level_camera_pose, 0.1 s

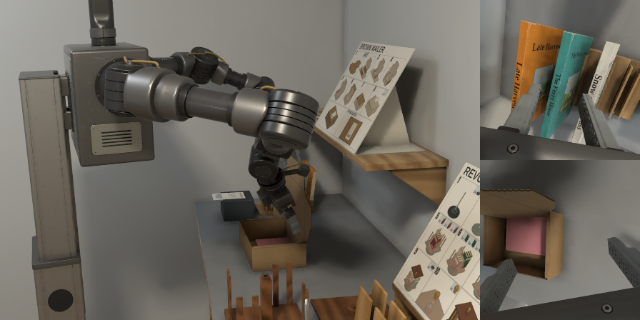R 104 515 1517, 27 83 49, 38 38 -84, 110. L 174 528 2144, 34 94 4, -93 34 -11, 47. Base. Camera 711, -1 23 97, 100 3 0
R526629629527583549538538416110 L543632786534594504407534489047 B500500500

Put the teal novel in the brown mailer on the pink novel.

L545637790534594504407534489047
